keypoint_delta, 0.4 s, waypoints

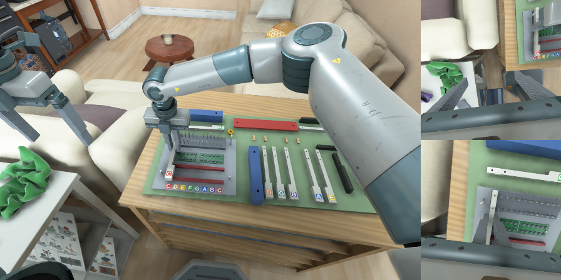R -126 540 414, 0 100 0, 100 0 -9, 16. L -364 350 298, 0 100 0, 100 0 -9, 128. Base. Camera 586, 0 77 64, 100 0 0

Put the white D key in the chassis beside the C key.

R509474498499501501499501501 L500500500500500500500500500 B500500500
